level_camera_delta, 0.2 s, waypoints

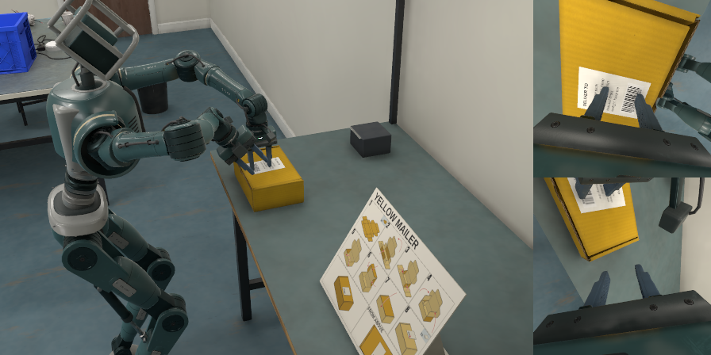R -68 912 1634, 59 79 16, 76 -61 21, 45. L -63 997 1785, 3 100 0, -95 3 -30, 47. Base. Camera 1090, -2 51 86, 100 4 0

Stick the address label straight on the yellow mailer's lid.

R501500500500500500500 L495472505500500500500 B500500500
